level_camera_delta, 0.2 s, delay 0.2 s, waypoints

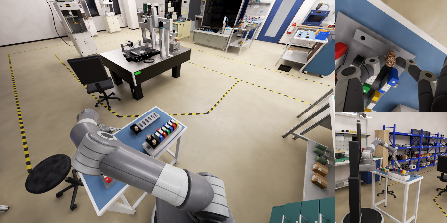R -445 752 416, 0 100 0, 27 0 96, 20, tips 0 -24 175, 30 119 162, 0 19 178, -30 122 159. Base. Camera 810, 0 72 70, 100 0 0

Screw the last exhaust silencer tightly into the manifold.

R513461513500475500485t500518494i500490507m500476489r500487509 B500500499
